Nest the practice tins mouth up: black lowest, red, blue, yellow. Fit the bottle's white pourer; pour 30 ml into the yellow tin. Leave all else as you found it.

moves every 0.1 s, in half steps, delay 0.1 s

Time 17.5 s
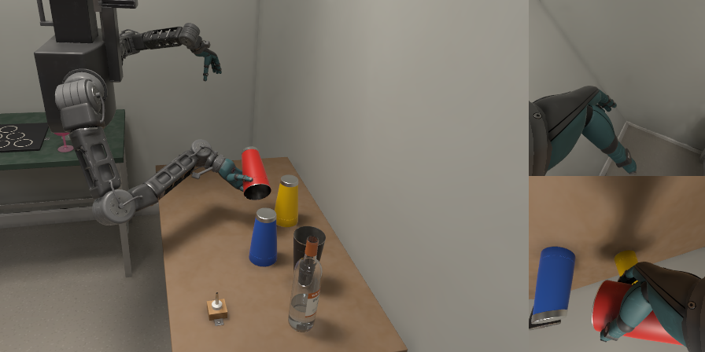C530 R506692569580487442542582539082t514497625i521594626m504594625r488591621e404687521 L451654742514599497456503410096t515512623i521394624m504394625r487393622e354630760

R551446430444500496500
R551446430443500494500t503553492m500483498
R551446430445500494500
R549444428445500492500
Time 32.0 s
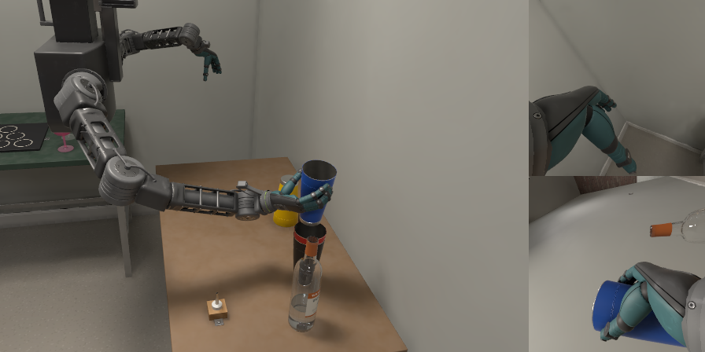C530 R544646508570437533548507412082t514498625i521595626m504594626r488592621e420648495 L451654742514599497456503410096t515512623i521394624m504394625r487393622e354630760

hold
R502500500498500502500
Rt504552493r500492500
R500498498500500500500
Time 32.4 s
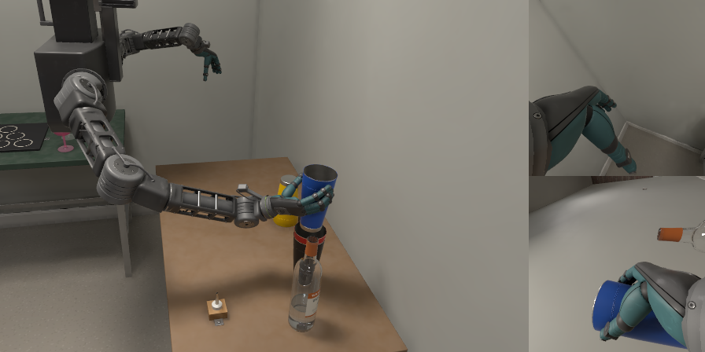C530 R544648507571443540549500413082t515498625i521595626m504594626r487592622e419646494 L451654742514599497456503410096t515512623i521394624m504394625r487393622e354630760

R500498500
hold
R500514502500500498500t501544496i500475500m500487499r501493500
R500540504500502494500t500534499i500480501m500490500r501494500
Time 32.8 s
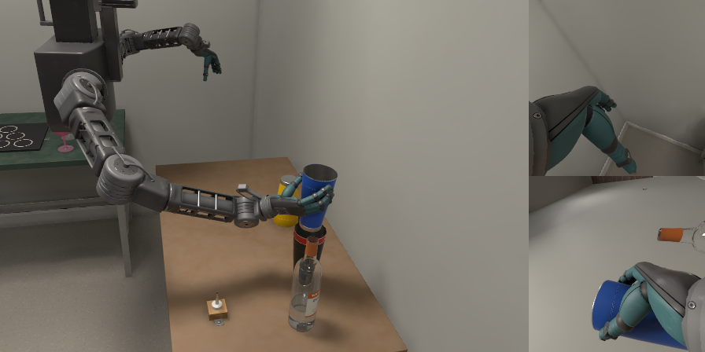C530 R544648507571442540549500413082t516498625i521595626m504594626r487592622e419646494 L451654742514599497456503410096t515512623i521394624m504394625r487393622e354630760

R500572506499502492500t499528500i500484501m501492500r501495500
R500594506t499524501i500486501m501493500r501496500
R500602502t499521501i500487501m501494500
R498596498t499519501i500488501r500496500
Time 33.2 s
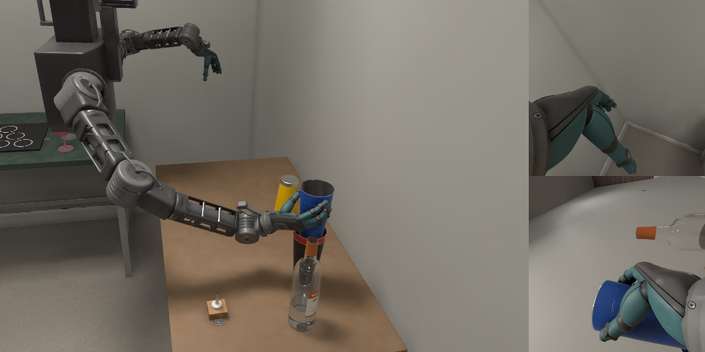C530 R544663508569440540548497412083t515497625i521595626m504595626r487592622e423653500 L451654742514599497456503410096t515512623i521394624m504394625r487393622e354630760

R500584498t500518501i500490501m500495500r500497500
R500568500t500517502
R502544502t501516502i500491501
R500520502m500496500
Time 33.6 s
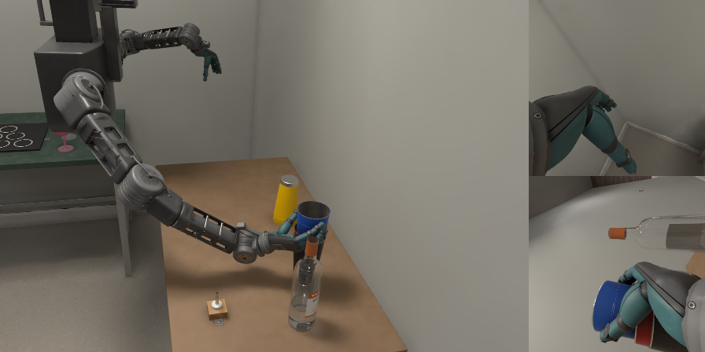C530 R544679508569440540548497413083t514496625i521595626m504595626r487592622e427662511 L451654742514599497456503410096t515512623i521394624m504394625r487393622e354630760

Rt502515502i500492501
hold
hold
Rt500507501i500496501m500498500r500499500
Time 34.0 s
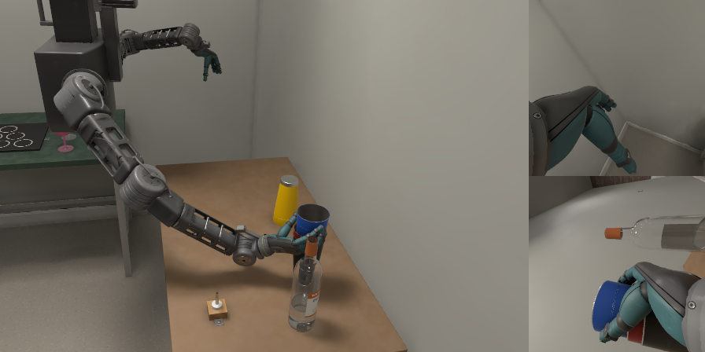C530 R544681508569440540548497412084t515496625i521595626m504595626r487592622e428663513 L451654742514599497456503410096t515512623i521394624m504394625r487393622e354630760

Rt499500500i500499500m500499500r500501500
Rt499498500i500502500m500502500r500502500
Rt500496500i500504500m500504500r500504500
Rt501495499i500507500m500512500r500511500
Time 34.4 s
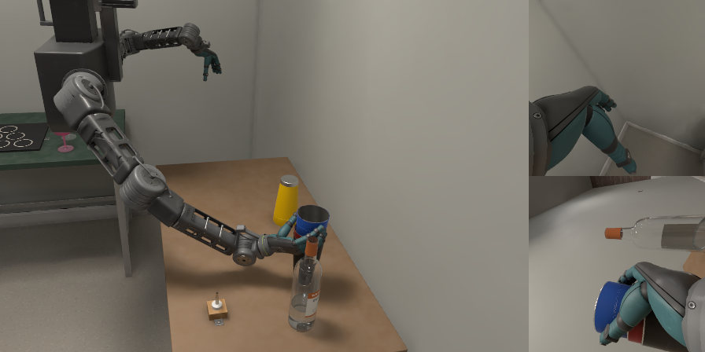C530 R544681508569440540548497412089t513493624i521597626m503596626r487594622e428663513 L451654742514599497456503410096t515512623i521394624m504394625r487393622e354630760

Rt502496499i500508499m501511500r501511500
R502500500t501496499m501507500r501509500
Rt501498499m500501499r501509499
R485498491
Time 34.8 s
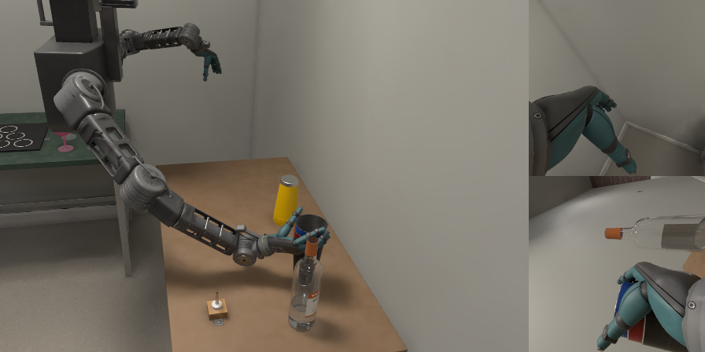C530 R544681508569440540548497412096t515487623i521604625m504608626r488607622e428663513 L451654742514599497456503410096t515512623i521394624m504394625r487393622e354630760

R456490475t500501500r500504499
R427484461506500496500r500498500
R413480460517500489500r500496501
R414478482531498480500r500496501e456482451
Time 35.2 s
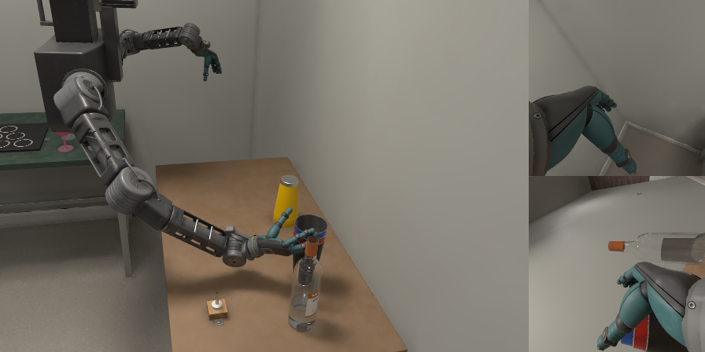C530 R534678503568438538548499412096t515488623i521604625m504607625r488610621e421661504 L451654742514599497456503410096t515512623i521394624m504394625r487393622e354630760

R426478509544494471500
R438480533552492466500r499498500
R447480550556490464500
R460484563558488466500
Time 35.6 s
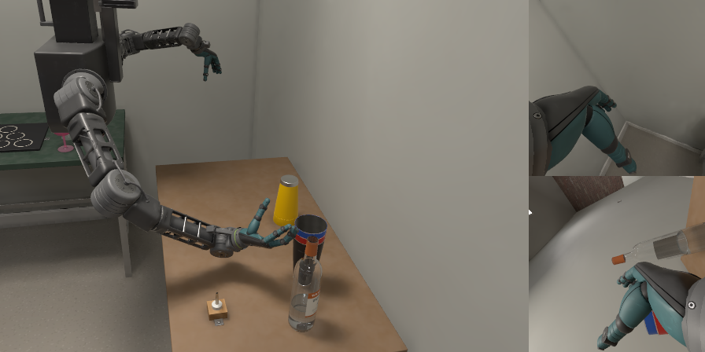C530 R519673505553417518553516417096t515488623i521604625m504607625r488607622e414659497 L451654742514599497456503410096t515512623i521394624m504394625r487393622e354630760

R473486572558488468500
R490490577558486472500
R502494582558484476500
R512496587559482478500
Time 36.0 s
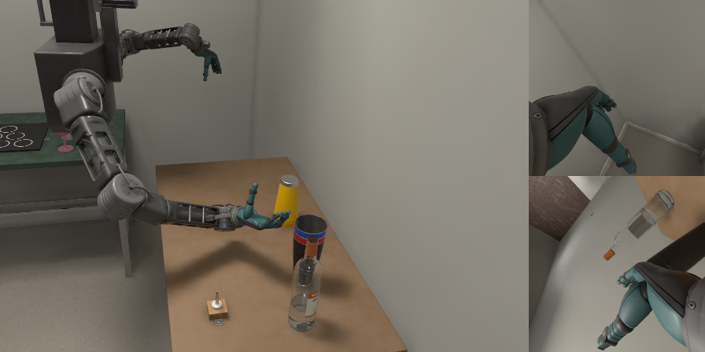C530 R513670518534407485566535433096t515488623i521604625m504607625r487606621e416665503 L451654742514599497456503410096t515512623i521394624m504394625r487393622e354630760

R519498591559480478500
R523500593559480480500
R527502594557480482500e533522570
R527502596557482484500
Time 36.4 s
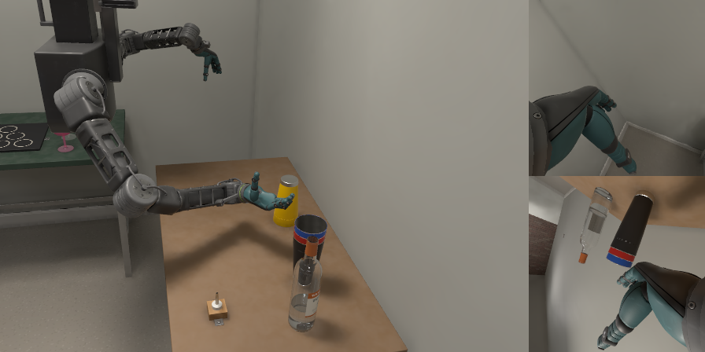C530 R517671535525416451579546461096t515488623i521604625m504607625r487606621e421672515 L451654742514599497456503410096t515512623i521394624m504394625r487393622e354630760

R527502596557482486500
R527504598557482486500
R525506598557480486500
R523506601557480488500
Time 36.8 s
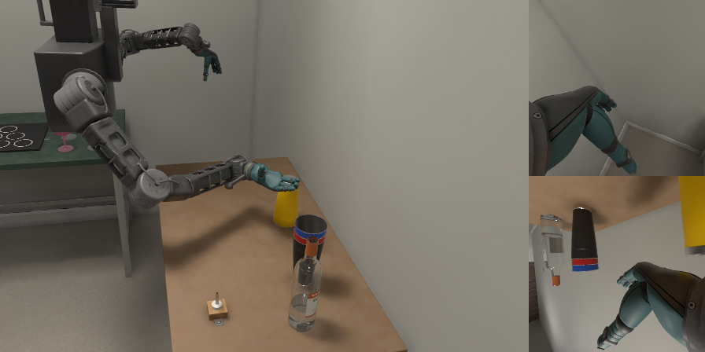C530 R522672554525439424588547491096t515488623i521604625m504607625r487606621e427676531 L451654742514599497456503410096t515512623i521394624m504394625r487393622e354630760

R521510601557482490500
R519514601557482490500
R517520601558482492500
R513524599556482492500e505502562
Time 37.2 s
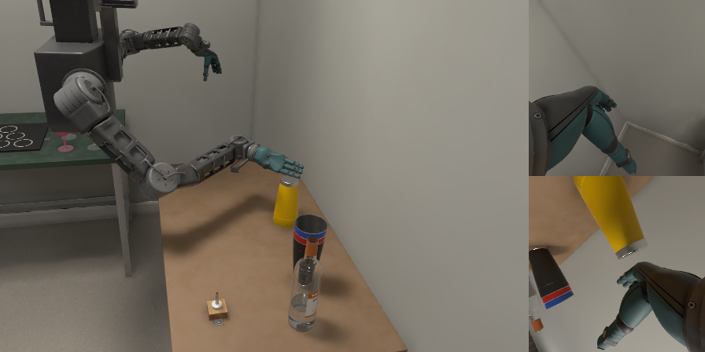C530 R527676574532472410591537520096t515488623i521604625m504607625r487606621e430678547 L451654742514599497456503410096t515512623i521394624m504394625r487393622e354630760

R507530598556484494500e500502556
R503542592556486496500
R496558587556488498500
R489576573552492502500
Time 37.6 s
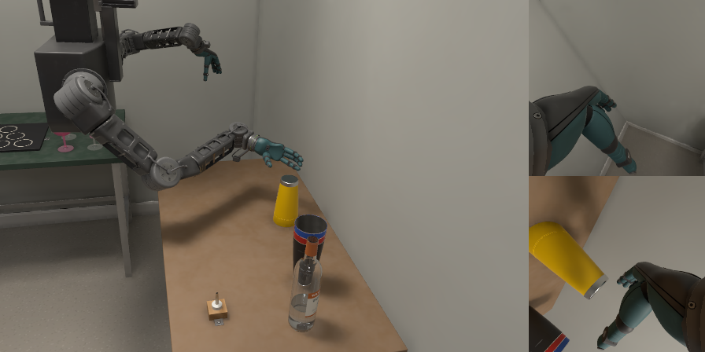C530 R529685593541507409588521542096t515488623i521604625m504607625r487606621e430679559 L451654742514599497456503410096t515512623i521394624m504394625r487393622e354630760

R482590559549494506500
R481602541547496509500
R482606527547498509500
R489598511541502509500
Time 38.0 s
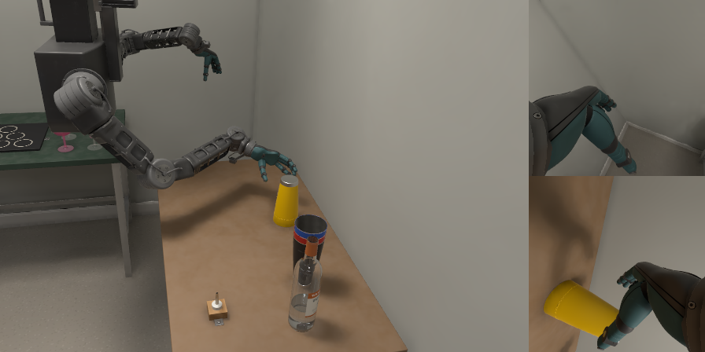C530 R526705605543539419586508550096t515488623i521604625m504607625r487606621e424683566 L451654742514599497456503410096t515512623i521394624m504394625r487393622e354630760

R498582498534504506500
R501554492524504502500
R501526492512502501500
hold
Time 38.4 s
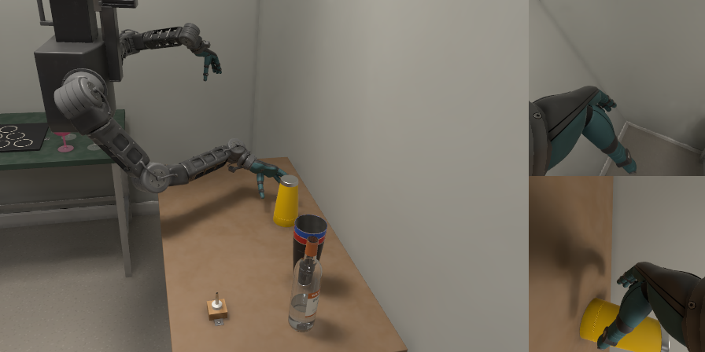C530 R525720605540557428587500549096t515488623i521604625m504607625r487606621e420686566 L451654742514599497456503410096t515512623i521394624m504394625r487393622e354630760

hold
hold
hold
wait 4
R510508477
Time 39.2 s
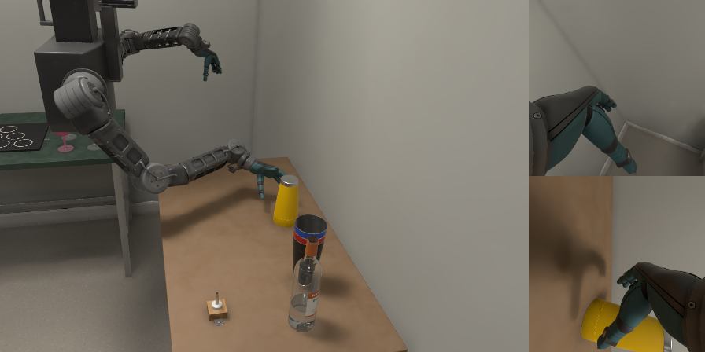C530 R525720605540557428587500549096t515488623i521604625m504607625r487606621e419687565 L451654742514599497456503410096t515512623i521394624m504394625r487393622e354630760

R523516454
R532532438
R534542437
R530544448
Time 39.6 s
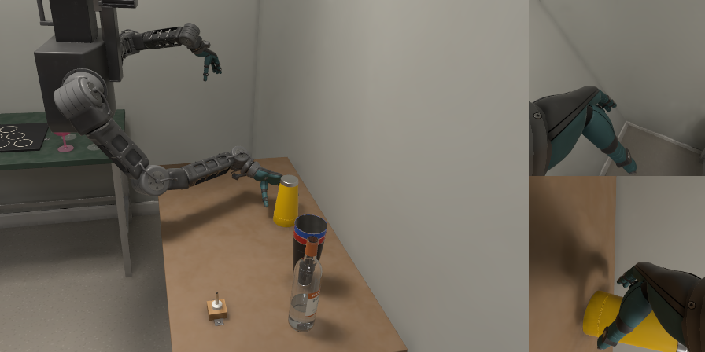C530 R530725596540557428587500549096t515488623i521604625m504607625r487606621e420686562 L451654742514599497456503410096t515512623i521394624m504394625r487393622e354630760

R525534458
R514520475
hold
hold
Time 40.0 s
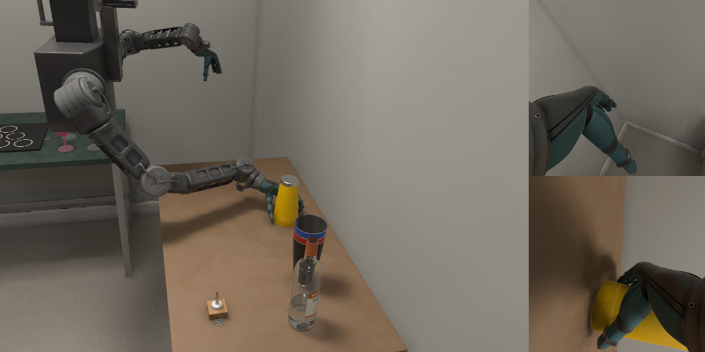C530 R534731589540557428587500549096t515488623i521604625m504607625r487606621e422686559 L451654742514599497456503410096t515512623i521394624m504394625r487393622e354630760

hold
hold
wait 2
Rt500511502i500495501m500494501r500495500
Ri500495501
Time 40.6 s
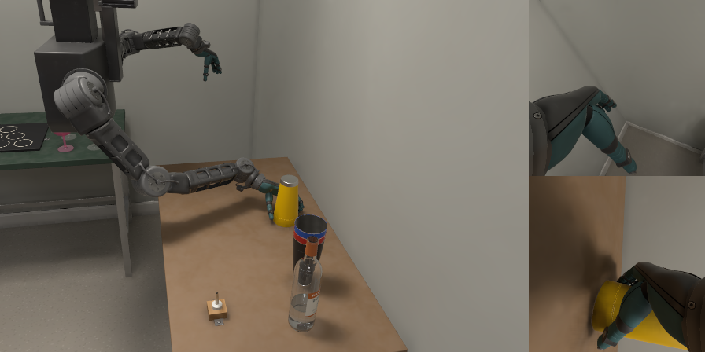C530 R534731589540557428587500549096t515489623i521604625m504606625r487606621e422686559 L451654742514599497456503410096t515512623i521394624m504394625r487393622e354630760

Ri500497500m500495500r500495500
Rt500501500i500506498m500496499r500495500
Rm500496499r500495500
Rm500495500r500495500
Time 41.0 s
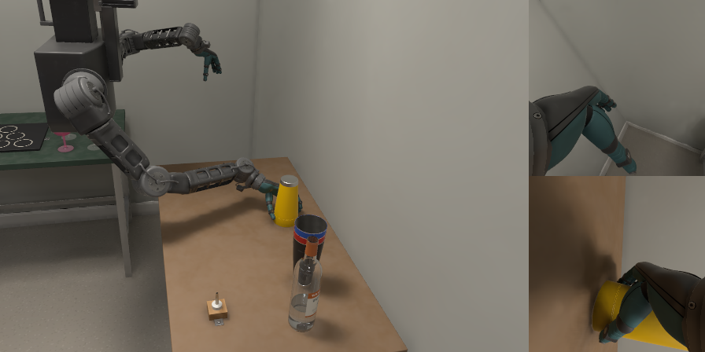C530 R534731589540557428587500549089t515495624i521599626m504599625r487599621e422686559 L451654742514599497456503410096t515512623i521394624m504394625r487393622e354630760

Rm500494501r500495500
Rm500494500r500495500
Rt500508501i500501500m500498500r500499500
Rt500523502i500493502m500496500r500501500
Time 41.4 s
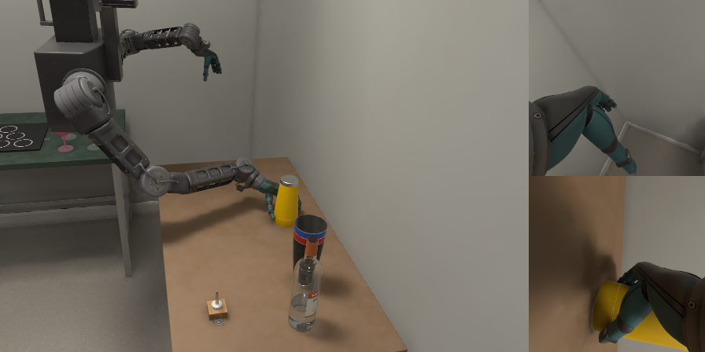C530 R534731589540557428587500549088t515495624i521601626m504594625r487593621e422686559 L451654742514599497456503410096t515512623i521394624m504394625r487393622e354630760

Rt501536500i500485503m500492500
Rt501537498i500483503m501488500r500496501
Rm501486500r501492501
hold
Ri499484502m500486499
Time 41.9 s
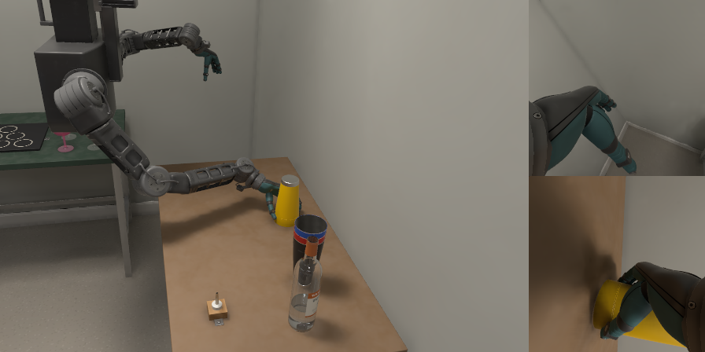C530 R534731589540557428587500549083t515500625i521598627m504596625r487594622e422686559 L451654742514599497456503410096t515512623i521394624m504394625r487393622e354630760

Rt502535498
hold
R502486498506498498500t503548494i499478503m500483499r500492500
R504460494514498493500t503551492i499476502m501482499e496504468
R511434483527496486500t502551491i499475502m501481498r500491500e494504442
R516420473539494479500t500553491m501483498r501498500e487504427
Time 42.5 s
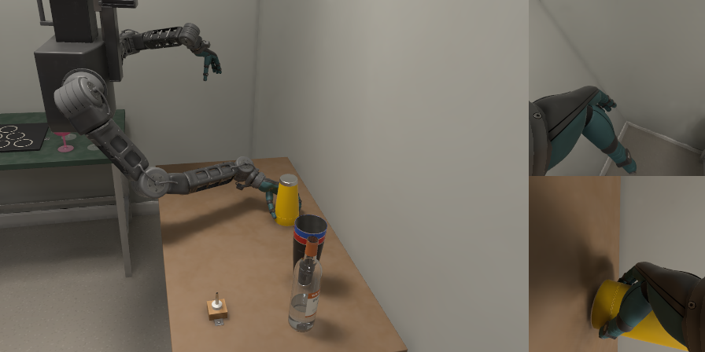C530 R534728588542559431587497550082t517499625i521597627m503595625r487592622e421686556 L451654742514599497456503410096t515512623i521394624m504394625r487393622e354630760

R519414460548492474500r501502500e478504421
R519416455550492474500
R520416446550492474500i499477502m501485499r500499500
R522418442550492472500r500495500
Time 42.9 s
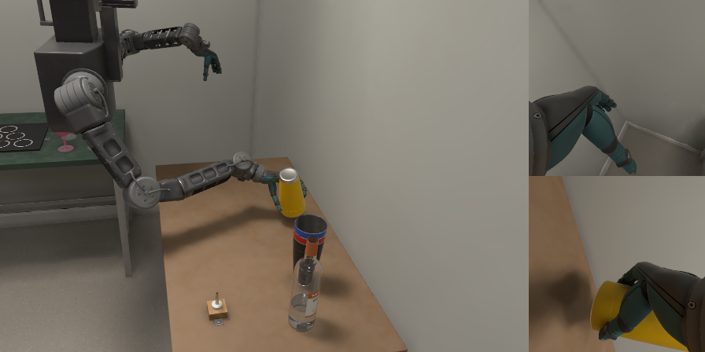C530 R538712582555570454581468548082t517498625i521596627m504593625r488593622e417687541 L451654742514599497456503410096t515512623i521394624m504394625r487393622e354630760

R520418438550492472500
R515422437550492472500r500501500
R513422433548492472500
R513424431548492472500
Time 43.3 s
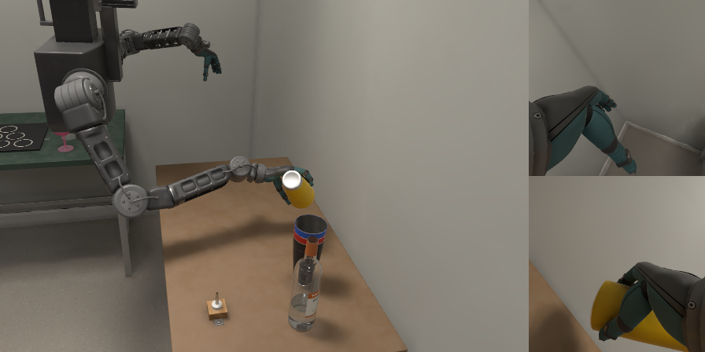C530 R542695572570569483570438536082t517498625i521596627m504593626r488592622e411687530 L451654742514599497456503410096t515512623i521394624m504394625r487393622e354630760

R511426431548492474500t500554491r500495500
R507426431548494474500
R505428431548496474500r500498500
R503432434550496474500m501485498r500503500
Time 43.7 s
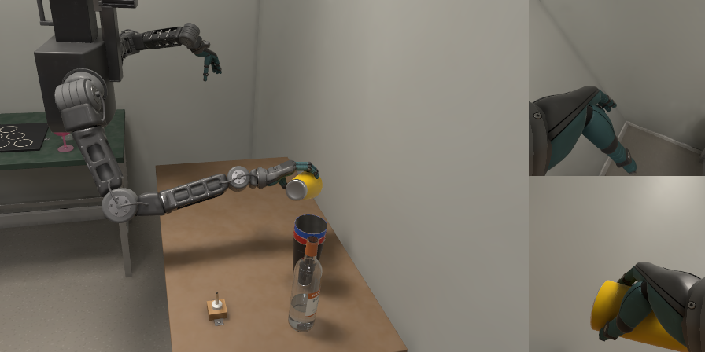C530 R545679559582556510555417513082t516498625i521596627m504593626r487592622e407687524 L451654742514599497456503410096t515512623i521394624m504394625r487393622e354630760

R503436434552496476500
R501438434553498478500r500497500
R501440434555498480500r500493500
R499442436555498480500
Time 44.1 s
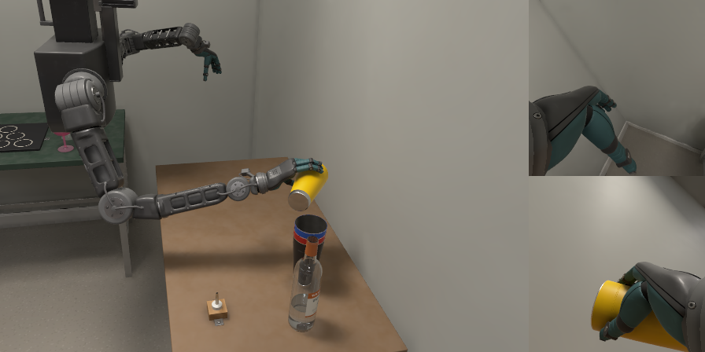C530 R545665546590534529540410482082t515498625i521596627m504593626r487594622e405688527 L451654742514599497456503410096t515512623i521394624m504394625r487393622e354630760

R499444438555498482500r500502500
R499450438557498484500
R500452440557496484500
R500456440557496482500r501494500
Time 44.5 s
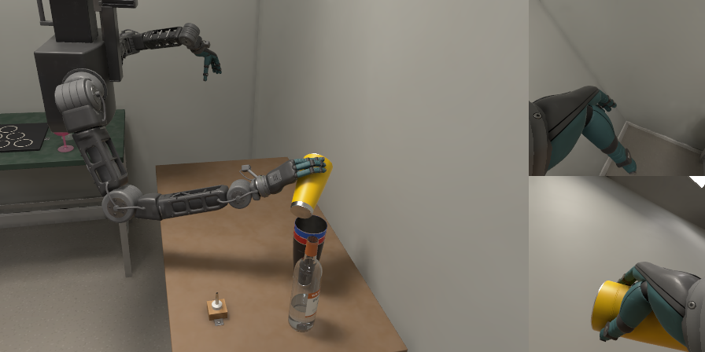C530 R545653533592508539529420448082t515498625i521596627m504593626r487594622e407689531 L451654742514599497456503410096t515512623i521394624m504394625r487393622e354630760

R500458442557496482500
R500466444559496484500r500497500
R498470448559494482500i499478502r500503500
R498478450559494482500
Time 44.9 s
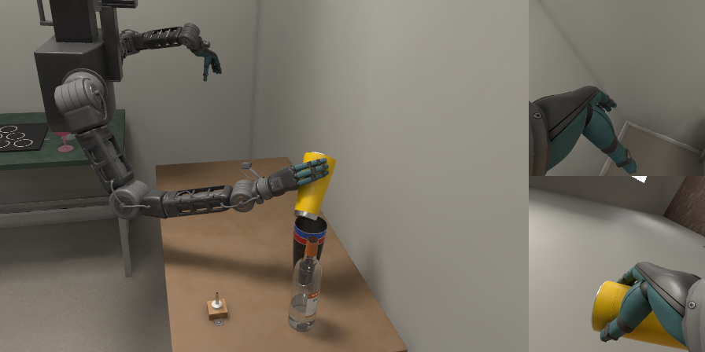C530 R545643521589479540523445420082t514498625i521596627m504593626r488592621e412689537 L451654742514599497456503410096t515512623i521394624m504394625r487393622e354630760

R499488456559494482500r500498500
R499500464557494484500t505554491r500492500
R500514472551494486500
R501520480543494489500r500499500
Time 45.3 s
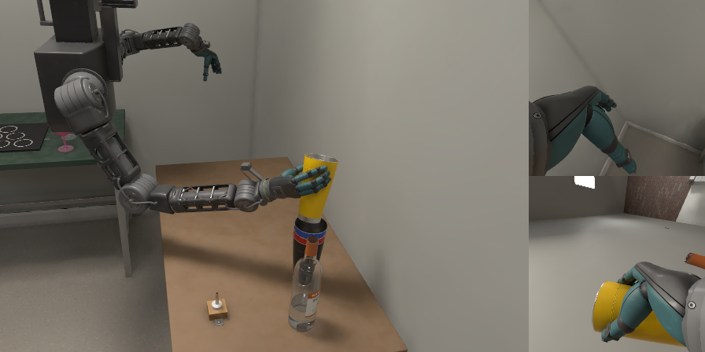C530 R544640512583453530523479405082t512498624i521596627m504594626r487593621e416688545 L451654742514599497456503410096t515512623i521394624m504394625r487393622e354630760

R501518490529496492500r500503500
R502508496514498497500
R502500500504500500500t506554491r500497501
Rr501492501
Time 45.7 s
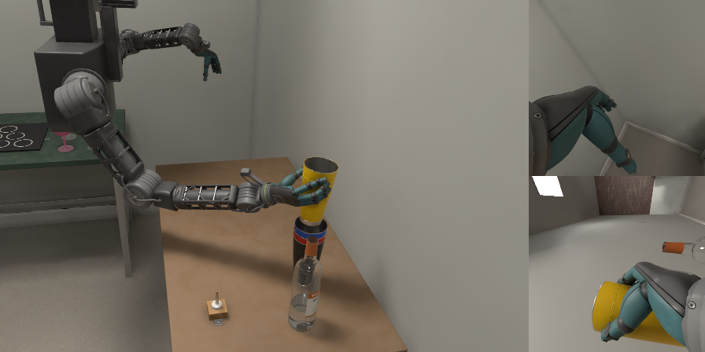C530 R544643509579443521525500403082t513498624i521596627m504594625r487595621e418688550 L451654742514599497456503410096t515512623i521394624m504394625r487393622e354630760

hold
R500514500500500498500t505547495i498483502m500487499r500497500e500502502
R500540502504500496500t504538498i498488502m500490500r500500499e496504494
R500570502504498494500t503531499i498492501m501492499r500501500e491504483
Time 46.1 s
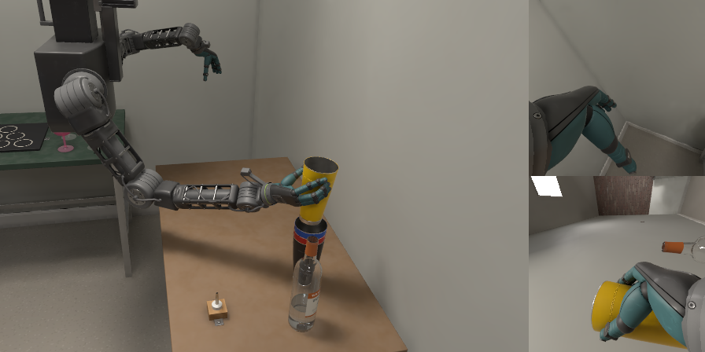C530 R544643509579442521525500403082t515498625i521596627m504594625r487592622e418688551 L451654742514599497456503410096t515512623i521394624m504394625r487393622e354630760

R498592500t502527500i499494501m501493500r500501500e488504475
R496600498t501524501i500495501e490502477
R496596500t500522501i500495501m501493500r500498500e497500480
R498580500t500520501i500496501e503494486
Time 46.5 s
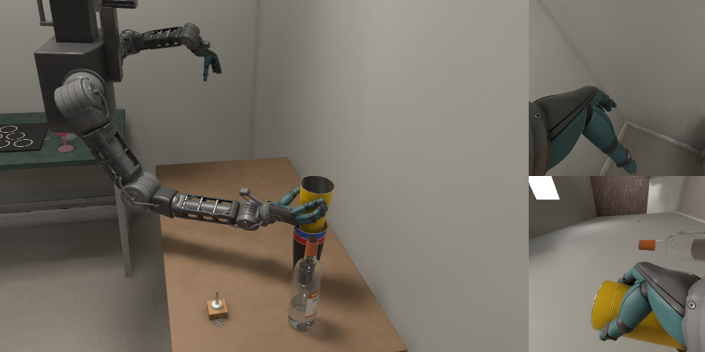C530 R544661509577440520526500403083t516498624i520597627m503595625r487594622e416689547 L451654742514599497456503410096t515512623i521394624m504394625r487393622e354630760

R502566500t501519501i499497501m501494500e507494489
R502542500t501518501r500499500e508494493
R502520500i500497501e504496498
R500504500502500500500t501516501e500498500
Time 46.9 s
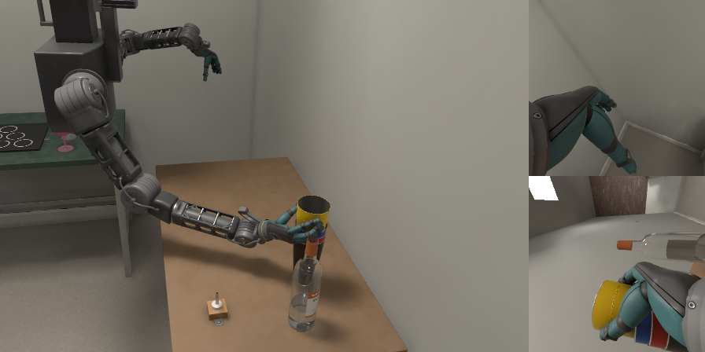C530 R543675509577440521526500403084t515498625i520598626m503596625r487594622e417688544 L451654742514599497456503410096t515512623i521394624m504394625r487393622e354630760

hold
R502498502
R502498502t500515501
Rt500508501i500498500m501496500r500499500
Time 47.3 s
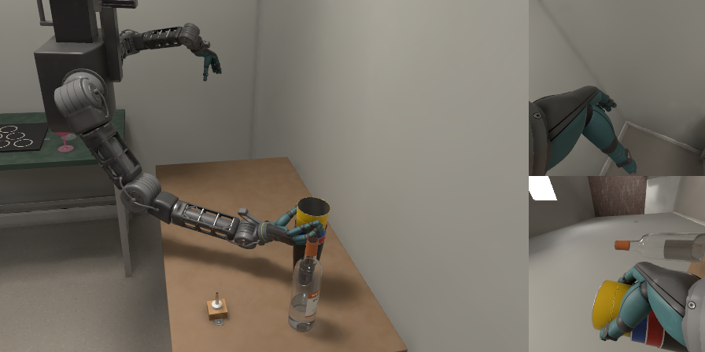C530 R543675509577440520526501403084t515498625i520599626m503596625r487594621e417688544 L451654742514599497456503410096t515512623i521394624m504394625r487393622e354630760

Rt501500500i500501500m500499500r500500501
Rt500498500i500502499m500502500r500502500
Rt501497500m500505500r500505500
Rt501492499i500504499m500511500r500512499
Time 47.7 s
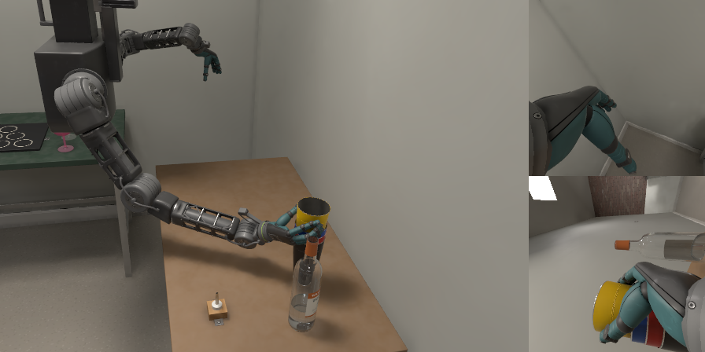C530 R543675509577440520526501403088t514495624i520598626m503597625r487596622e417688544 L451654742514599497456503410096t515512623i521394624m504394625r487393622e354630760

Rt501492498i501507498m500508500r500510500
Rt500495499i501508498m501505500r500507500
Rt500499500r501503500
Rr501501500
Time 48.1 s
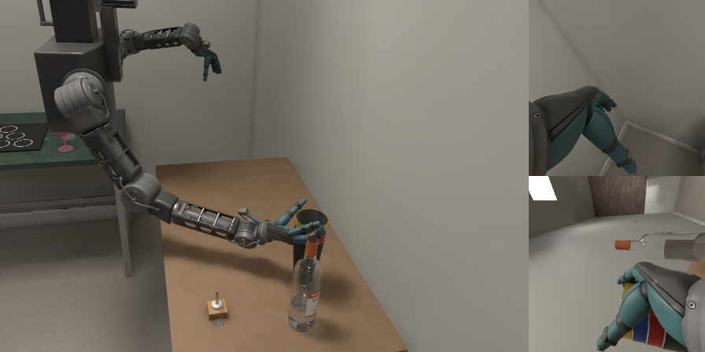C530 R543675509577440520526501403096t515487623i521604625m504606625r487607621e417688544 L451654742514599497456503410096t515512623i521394624m504394625r487393622e354630760

hold
R486498497
R459492489r500499500
R430488481
